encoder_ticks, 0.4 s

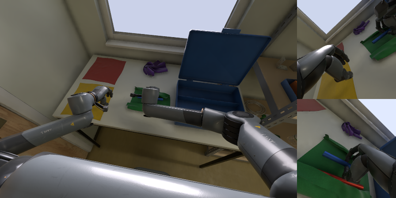R joints 51 17 -85 79 14 -69 98, 560 75 816, 1 3 -100, 99 -10 1, 4, tips 17 31 108, 25 58 109, 6 44 65, -13 42 58. L joints -14 69 -30 125 -1 -42 70, 466 301 891, 17 1 -99, -99 0 -17, 34, tips 17 -22 123, 26 -72 125, 6 -72 125, -15 -72 121. Torso joints 733. Base. Head 10 56. Camera 120 12 1476, 55 10 -83, 17 -99 0
2626,2236,1086,2943,2208,1257,3166,4,17,31,108,25,58,109,6,44,65,-13,42,58,1886,2834,1711,3468,2039,1569,2842,34,17,-22,123,26,-72,125,6,-72,125,-15,-72,121,733,0,0,2048,2161,2686

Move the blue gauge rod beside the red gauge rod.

2623,2234,1086,2938,2205,1261,3170,0,18,35,106,25,55,107,6,44,65,-13,42,58,1886,2834,1711,3468,2039,1569,2842,34,17,-21,123,26,-72,125,6,-72,124,-15,-72,121,733,0,0,2048,2160,2686
